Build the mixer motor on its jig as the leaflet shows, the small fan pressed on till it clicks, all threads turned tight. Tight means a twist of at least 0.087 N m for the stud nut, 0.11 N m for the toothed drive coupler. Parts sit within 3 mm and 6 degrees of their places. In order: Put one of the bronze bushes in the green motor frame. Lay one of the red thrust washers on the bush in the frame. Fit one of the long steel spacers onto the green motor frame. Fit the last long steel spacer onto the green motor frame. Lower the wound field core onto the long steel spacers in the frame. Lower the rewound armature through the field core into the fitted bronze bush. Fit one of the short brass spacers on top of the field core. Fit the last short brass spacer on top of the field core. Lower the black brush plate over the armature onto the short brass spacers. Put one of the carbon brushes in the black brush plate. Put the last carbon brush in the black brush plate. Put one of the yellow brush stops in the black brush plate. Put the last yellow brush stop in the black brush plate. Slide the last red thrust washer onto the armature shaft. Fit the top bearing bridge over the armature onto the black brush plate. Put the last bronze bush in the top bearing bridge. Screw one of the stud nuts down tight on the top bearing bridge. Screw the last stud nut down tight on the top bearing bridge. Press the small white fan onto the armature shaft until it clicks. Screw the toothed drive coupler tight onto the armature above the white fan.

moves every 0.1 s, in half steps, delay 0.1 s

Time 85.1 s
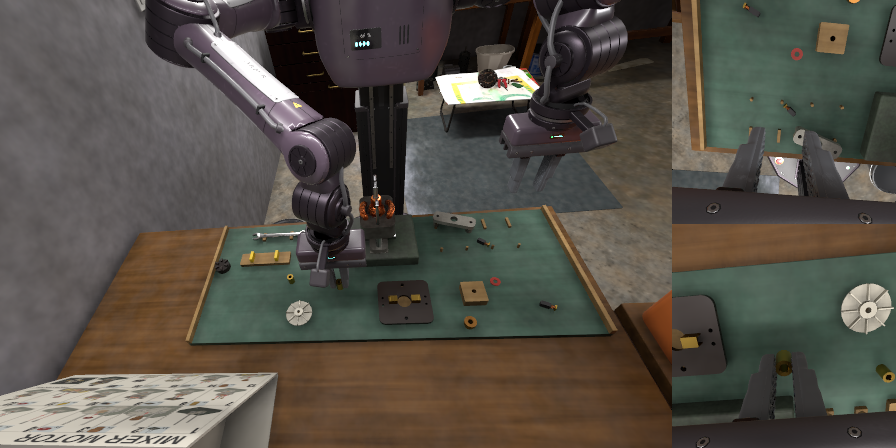C547 R487626336500600500400500503012e440525388 L569599355500600500400500503030e621505404

R522416538502500500497e498452514
R531424546502500500497
R537432554500500500497
R541444564500500500497e512456514
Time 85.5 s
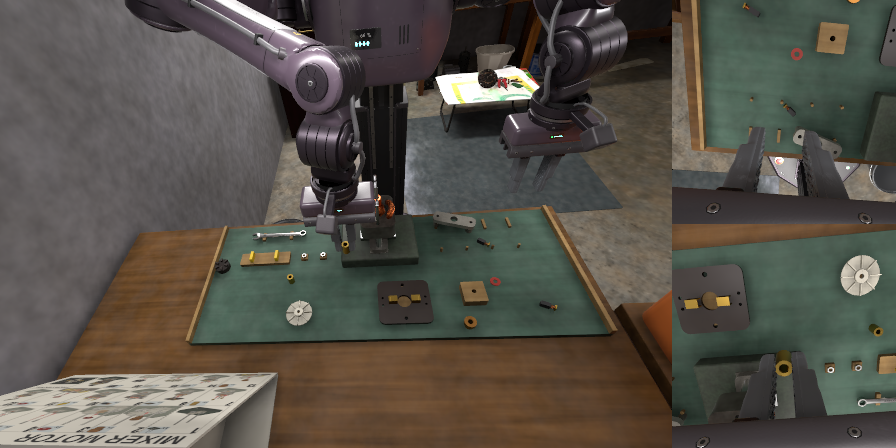C547 R492610343500600500400500503012e439517390 L569599355500600500400500503030e621505404

R545454567502500500497e518456514
R545460567502500500506e520466510
R541468562e522466512
R527488542e518478506
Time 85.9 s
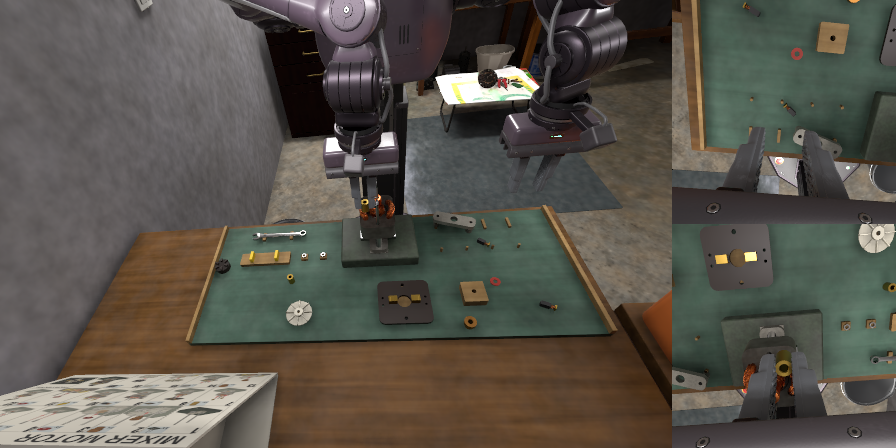C547 R504598359500600500400500503012e442505395 L569599355500600500400500503030e621505403

R512508522
R504512510
hold
hold
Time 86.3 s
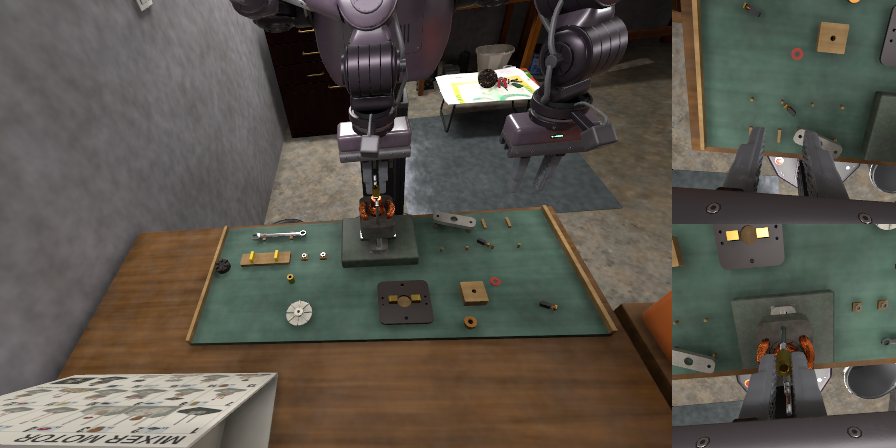C547 R507599363500600500400500503012e443505394 L569599355500600500400500503030e621505403

hold
R498508502
R500516502
R500522500
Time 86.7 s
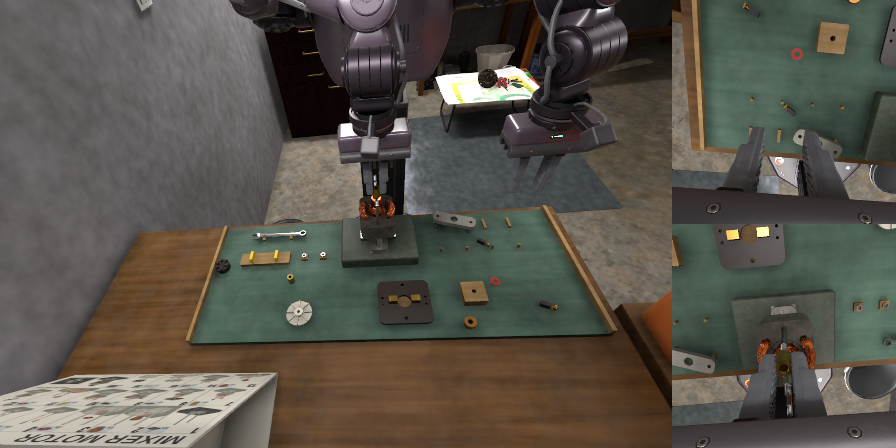C547 R507600363500600500400500503012e443506394 L569599355500600500400500503030e621505403

R498522500
R498520502
R498516504
hold
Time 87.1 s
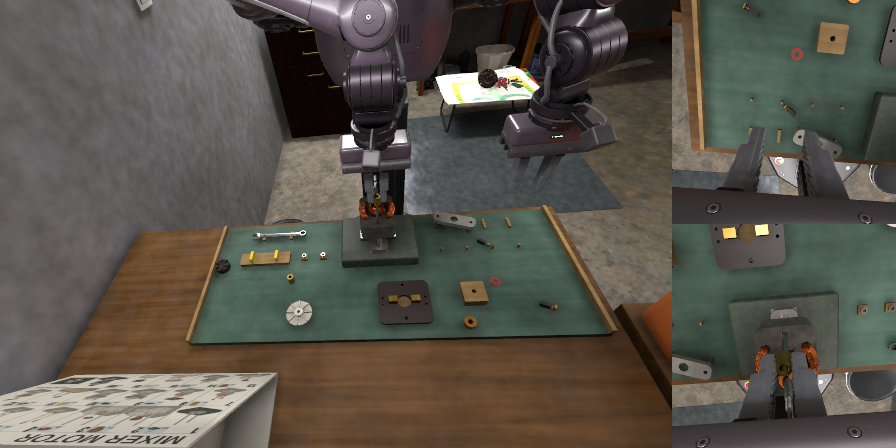C547 R507605363500600500400500503012e444508392 L569599355500600500400500503030e621505403

hold
R498498502
hold
R498502502
R498520502
